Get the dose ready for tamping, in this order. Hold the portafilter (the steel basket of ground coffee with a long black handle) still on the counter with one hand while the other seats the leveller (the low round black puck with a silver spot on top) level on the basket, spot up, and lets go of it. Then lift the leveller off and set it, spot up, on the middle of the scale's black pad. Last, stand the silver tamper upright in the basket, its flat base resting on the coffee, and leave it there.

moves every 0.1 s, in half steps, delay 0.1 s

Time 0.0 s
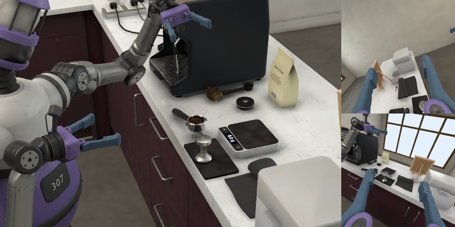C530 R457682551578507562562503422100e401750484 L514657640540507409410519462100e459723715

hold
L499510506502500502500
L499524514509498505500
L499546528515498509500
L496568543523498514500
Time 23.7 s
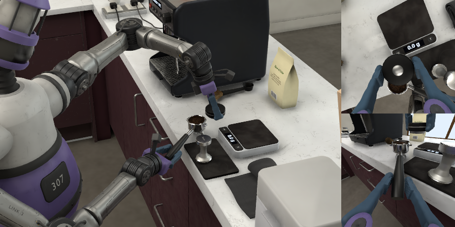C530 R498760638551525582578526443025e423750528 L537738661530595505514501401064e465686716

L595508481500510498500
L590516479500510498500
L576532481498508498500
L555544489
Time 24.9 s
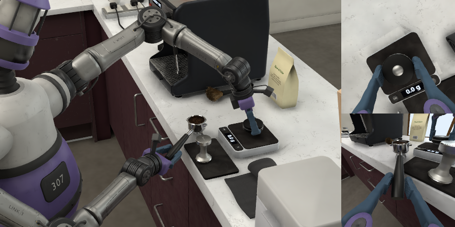C530 R498760637551525582578526443025e423750527 L565749655531595502505500400064e483673694

L498514500
L500514498500500500520
L500508498
hold
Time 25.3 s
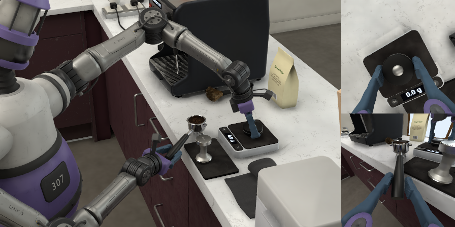C530 R498760637551525582578526443025e423750528 L565753655531595502505500400065e483673694

hold
L500498500
L500486500
L498468500
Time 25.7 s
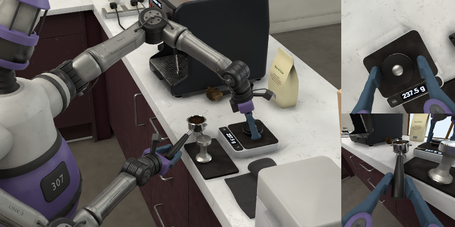C530 R498760637551525582578526443025e423750528 L565752655531595502505500400084e483673694

L496444500500498500500e487490511
L488426499500494500497
L461436492500484500500
L434456486500474500494
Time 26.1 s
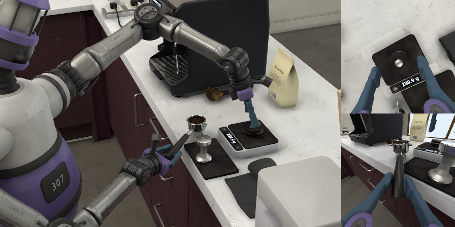C530 R498760637551525582578526443025e423750528 L562739654531595503509500400081e481671696

L422480487500468500500
L418496486500466502496
L416502486502464502500e482498518
L414502484502464502497
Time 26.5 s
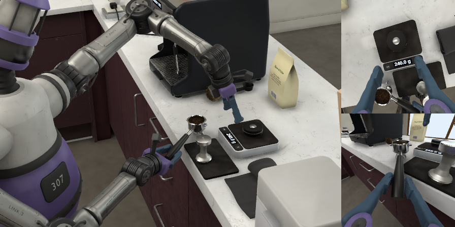C530 R498760638551525582578526443025e423750528 L545735651530595510533500406074e474667701

L414502484500464502500
L416502486500464502497
L416502484500466502500
L414502484500466502496
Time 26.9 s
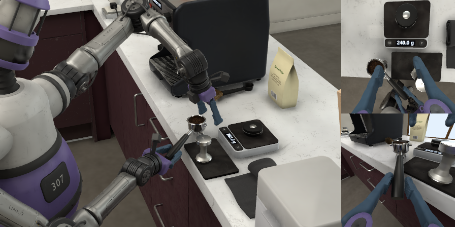C530 R498760638551525582578526443025e423750528 L526735647526595518557500418068e471667704

L414504486500464502500e496492500
L418510488500466502497e500494498
L435534496500470502500
L456554504500476502500
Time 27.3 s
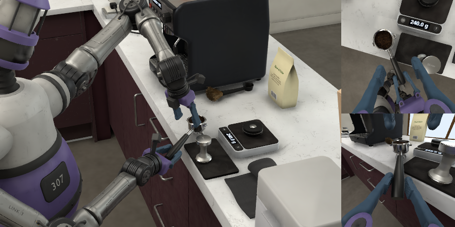C530 R498760638551525582578526443025e423750528 L508736645521595524576499435061e469665705

L481552508
L497538508
L501520506
L500506502500498500500
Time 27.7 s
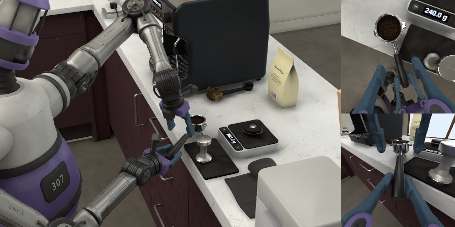C530 R498760637551525582578526443025e423750528 L505746646518595525581500441061e471667704

hold
hold
L502510502
L505524506500502500489
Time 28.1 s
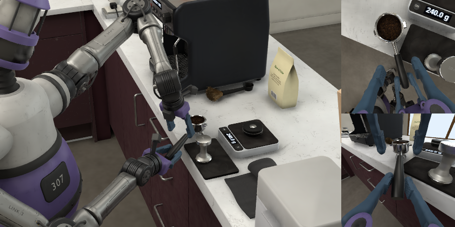C530 R498760637551525582578526443025e423750528 L505747646518595525581500442061e471667704

L507540509
L509548511500502500479
L509542509
L505530508
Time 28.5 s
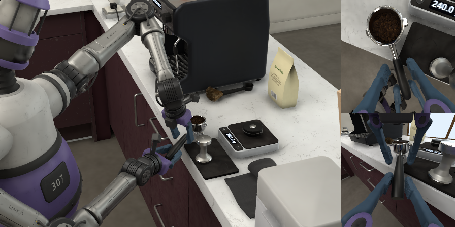C530 R498760637551525582578526443025e423750528 L507756648518595525581500441040e473670704

L502514504
L500504500
hold
L500500500500500500460
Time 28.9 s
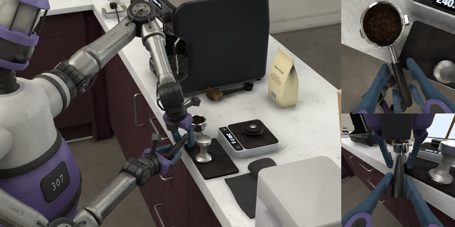C530 R498760637551525582578526443025e423750528 L507759649519595525581500441040e474671703

hold
hold
hold
hold
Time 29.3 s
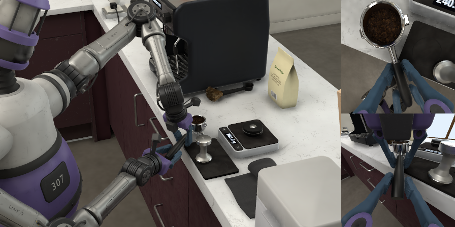C530 R498760637551525582578526443025e423750528 L507759649519595525581500441016e474671704

hold
R500498500500500500519
hold
hold
hold
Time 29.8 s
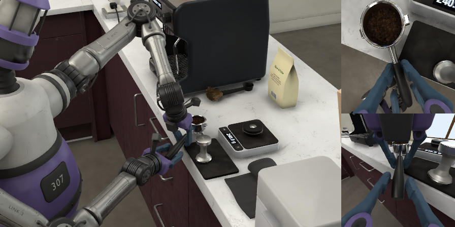C530 R498760637551525582578526443043e423750528 L507759649518595525581500441016e474671703

R498500498500500500503
R493498491
R488496479500500500506
R476490460
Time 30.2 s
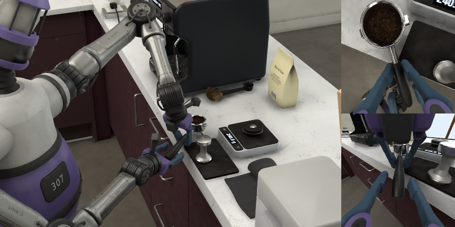C530 R498759637551525582578526443047e422750527 L507759649518595525581500441016e474671703

R467482445500500500508 L498498500
R460480436 L496496504498506502500
R455478432500498500507e469508429 L493496507496514502500
R457478434e471500428 L489496511498524500500
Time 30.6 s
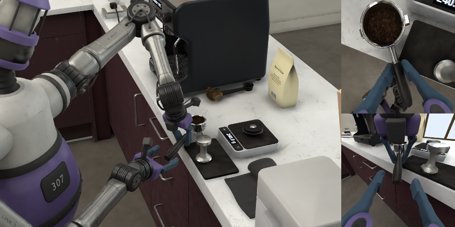C530 R491756625551525582578526443061e416755516 L507759649518595524579501439015e473672705

R464482441e474500438 L485496515500532500500e462556548
R476488460e482500458 L487498515500530500500e462568548
R486492479500500500500e490496477 L489498511500524500500e469562535
R491494487 L491500507500524500500e479476510
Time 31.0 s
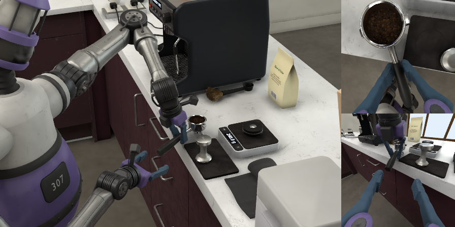C530 R483752613551525582578526444068e410755503 L504758652522596518565500424015e465684715

R493498491500500500503 L489500513500528500500e477410494
L488496521502532500500e466414497
L486496523502534500500e462428498
L490496523500534500500
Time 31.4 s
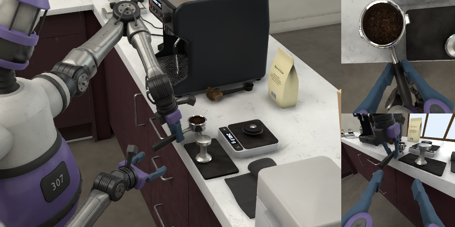C530 R482752610551525582578526443068e409755501 L502758655525596513546500411015e459673716

L490494521500534500500
L492494523502534500500
L496496522502534498500
L496498522500534498500
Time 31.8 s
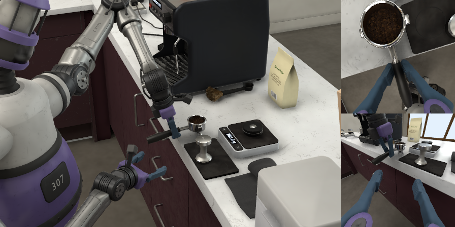C530 R482752611551525582578526443071e409755501 L500758660527596506521500402015e451661715

L498498524502536498500
R500500500 L500496524502536498500
L502496522500534500500
L504496524500534500500e483474488
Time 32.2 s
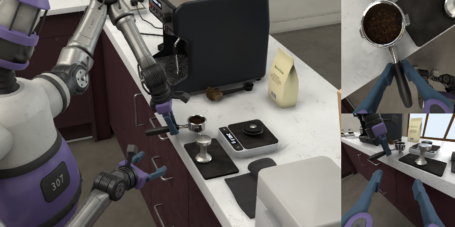C530 R482752611551525582578526443071e409755501 L499758666529596498493500400015e444653713

L504498524502536498500
L506498523502536498500
L506496522500536500500
L508498521500536500500
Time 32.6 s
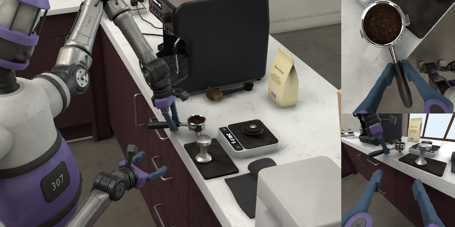C530 R482752611551525582578526443071e409755501 L500758671527596490466500406015e440650712

L512498519502536498500
L512498519502536498500
L514498519500536498500
L514498519500536500500
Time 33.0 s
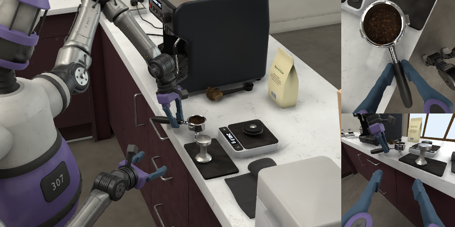C530 R482752611551525582578526443071e409755501 L503758675523596483441500419015e437654716

L516498517500536500500
L517498514500536498500
L519498514500536498500
L519498512500534498500
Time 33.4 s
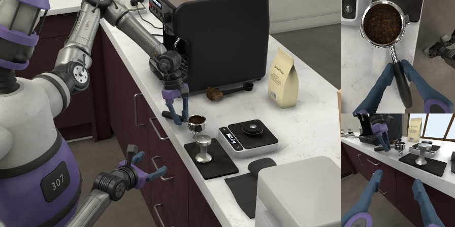C530 R482752611551525582578526443071e409755501 L506758679517596477421500439015e436661720

L515500511500526498500
L509504507498518498525
L504502502498510498500
hold
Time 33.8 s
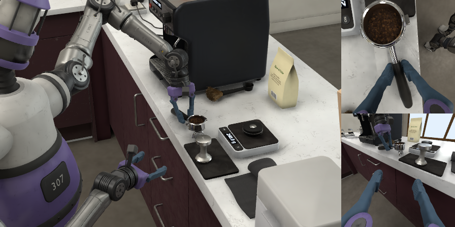C530 R482752611551525582578526443071e409755501 L510759681513595472410500457015e437667722

L500500500
hold
hold
hold
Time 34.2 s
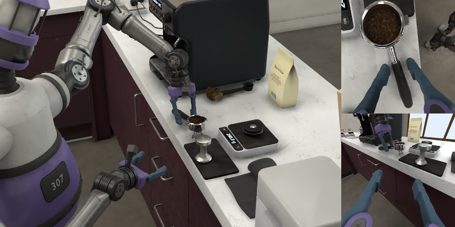C530 R482752611551525582578526443071e409755501 L510759681513595472409500458040e438667722

hold
L500484500500498500500
L500464500500494500500
L500436500500490500500
L500416496500486500503
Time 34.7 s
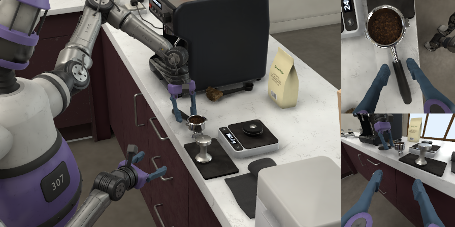C530 R482752611551525582578526443071e409755501 L510755681514595472410500456040e436666722

L504414483500480500500
L509424467500472500508
L511454449498468502500
L514484436498466500505
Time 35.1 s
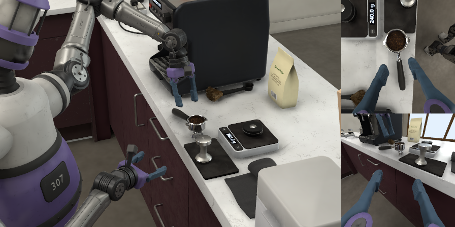C530 R482752611551525582578526443071e409755501 L511737677518595475418501442048e431658720

L517498430500464500500
L517500430500464500506
L515500430498464500500
L515500430498464498505
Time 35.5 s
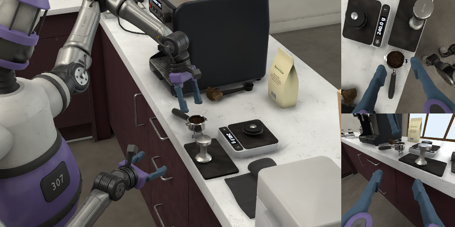C530 R482752611551525582578526443071e409755501 L514735663524595481437500423059e439652714

L517502428500464498500
L517500428500464500505
L515500428498464500500e554466432
L515500430498464498505e553482443
